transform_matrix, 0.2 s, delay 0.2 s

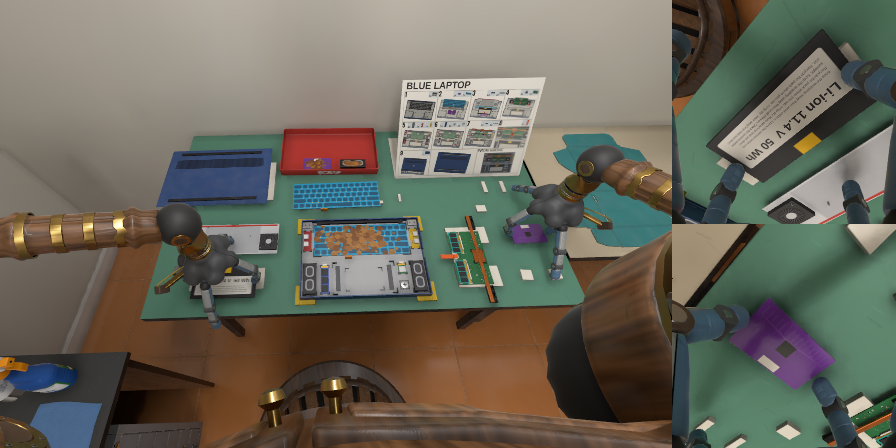R 461 -656 28, 0 0 -100, 12 99 0, 97, tips 0 -58 179, 146 0 158, 0 58 179, -146 0 158. L 462 226 31, 1 0 -100, 15 99 1, 143, tips 0 83 180, 116 0 177, 0 -80 179, -116 0 177. Base. Head -10 58. Camera 103 -14 816, 52 -9 -85, -17 -98 0
right matrix: -0.993 0.120 -0.002 0.461 0.120 0.993 -0.001 -0.656 0.002 -0.001 -1.000 0.028; gripper: 0.097; thumb: 0.000 -0.058 0.179; index: 0.146 0.000 0.158; middle: 0.000 0.058 0.179; ring: -0.146 0.000 0.158
left matrix: -0.989 0.145 0.007 0.462 0.145 0.989 0.005 0.226 -0.006 0.006 -1.000 0.031; gripper: 0.143; thumb: 0.000 0.083 0.180; index: 0.116 0.000 0.177; middle: 0.000 -0.080 0.179; ring: -0.116 0.000 0.177
base: 0.000 0.000 0.000
head: -0.175 1.013

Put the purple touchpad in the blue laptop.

right matrix: -0.993 0.119 -0.001 0.461 0.119 0.993 -0.003 -0.656 0.001 -0.003 -1.000 0.026; gripper: 0.086; thumb: 0.000 -0.053 0.179; index: 0.145 0.000 0.157; middle: 0.000 0.052 0.179; ring: -0.146 0.000 0.157
left matrix: -0.989 0.146 0.007 0.462 0.146 0.989 0.005 0.227 -0.006 0.006 -1.000 0.032; gripper: 0.127; thumb: 0.000 0.051 0.176; middle: 0.000 -0.033 0.171
